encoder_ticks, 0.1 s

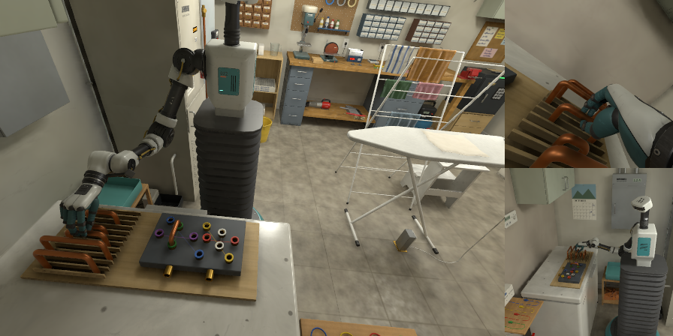R joints 19 20 87 20 -38 0, 628 -359 84, 51 0 -86, 86 -1 51, 13, tips 15 31 125, 24 58 126, 6 59 126, -10 41 66, -21 39 60. Torso joints 390. Base. Camera 1041 118 695, -79 1 -61, -5 100 8
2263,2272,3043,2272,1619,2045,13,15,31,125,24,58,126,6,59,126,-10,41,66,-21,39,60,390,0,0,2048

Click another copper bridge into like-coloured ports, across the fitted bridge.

2264,2272,3040,2273,1620,2043,0,16,50,118,22,52,123,6,51,122,-10,41,63,-21,39,58,390,0,0,2048
